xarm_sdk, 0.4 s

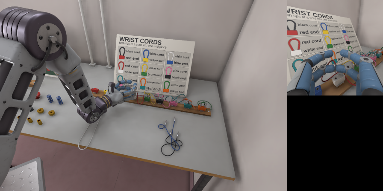R 883 330 92, 95 31 -1, 31 -95 1, 15, tips 19 -11 141, 18 20 144, -18 9 131, -18 -8 131. Camera 601 -259 622, 38 63 -67, 87 -49 3
arm.set_servo_cartesian([882.7, 330.4, 91.9, 155.8, -89.2, 42.4])
arm.set_gripper_position(104)
arm.move_thumb(18.5, -11.4, 140.8)
arm.move_index(18.4, 20.0, 143.6)
arm.move_middle(-18.4, 8.7, 130.6)
arm.move_ring(-18.4, -8.5, 130.9)

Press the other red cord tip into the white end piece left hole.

arm.set_servo_cartesian([882.0, 329.5, 74.0, 153.3, -89.2, 44.8])
arm.set_gripper_position(105)
arm.move_thumb(18.5, -10.8, 140.5)
arm.move_index(18.4, 20.2, 143.6)
arm.move_middle(-18.4, -18.5, 108.4)
arm.move_ring(-18.4, 19.1, 108.8)
